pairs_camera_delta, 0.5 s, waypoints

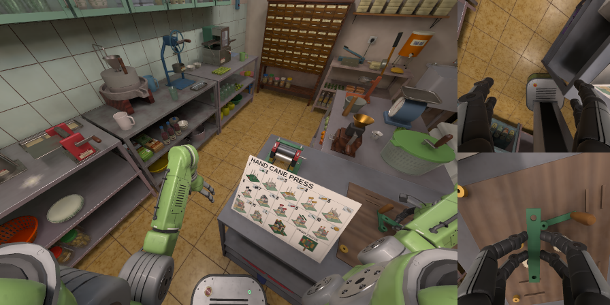R 635 277 556, 1 69 72, 72 -50 48, 14, tips 19 -14 146, 18 16 146, -18 15 146, -18 -15 146. L -144 191 667, 0 69 72, 100 1 -1, 126, tips 18 74 147, 18 -74 147, -18 -74 147, -18 74 147. Base. Camera 702, 0 -69 -72

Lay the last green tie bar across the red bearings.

R: position x=-126 y=-133 z=+68 rotation rx=-0.1 ry=-1.1 rz=-0.6 grip=-14 thumb thumb_x=+0 thumb_y=+31 thumb_z=-18 index index_x=+0 index_y=-42 index_z=-29 middle middle_x=+0 middle_y=-42 middle_z=-30 ring ring_x=+0 ring_y=+42 ring_z=-29 | L: position x=+0 y=+0 z=+0 rotation rx=+0.1 ry=+0.1 rz=-0.1 | base forward=+0 left=+0 turn_left=+0.0
